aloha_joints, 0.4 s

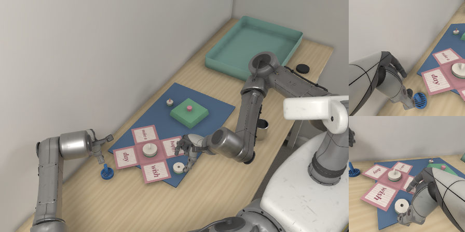R joints 76 37 -98 140 22 -97 156, 492 15 859, 18 41 -90, 92 -39 0, 40, tips 12 11 134, 16 88 135, 7 47 80, -11 44 71. L joints 53 62 -44 89 -99 57 -161, 674 223 908, -8 -24 -97, -95 31 0, 19, tips 16 -26 122, 17 -75 123, 7 -47 81, -11 -43 72. Torso joints 642. Base. Camera -59 542 1850, 52 -47 -71, -68 -74 -1
[0.928, 1.086, -0.766, 1.555, -1.727, 1.003, -2.812, 0.18, 0.016, -0.026, 0.122, 0.017, -0.075, 0.123, 0.007, -0.047, 0.081, -0.011, -0.043, 0.072, 1.322, 0.651, -1.718, 2.435, 0.387, -1.684, 2.714, 0.39, 0.012, 0.011, 0.134, 0.016, 0.088, 0.135, 0.007, 0.047, 0.080, -0.011, 0.044, 0.071, 0.642, 0.000, 0.000, 0.000]

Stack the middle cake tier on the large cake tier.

[0.928, 1.086, -0.766, 1.555, -1.727, 1.002, -2.812, 0.18, 0.015, -0.026, 0.122, 0.017, -0.075, 0.123, 0.007, -0.047, 0.081, -0.011, -0.043, 0.072, 1.278, 0.621, -1.747, 2.379, 0.328, -1.666, 2.710, 0.32, 0.013, 0.015, 0.134, 0.016, 0.080, 0.135, 0.007, 0.047, 0.080, -0.011, 0.044, 0.070, 0.642, 0.000, 0.000, 0.000]
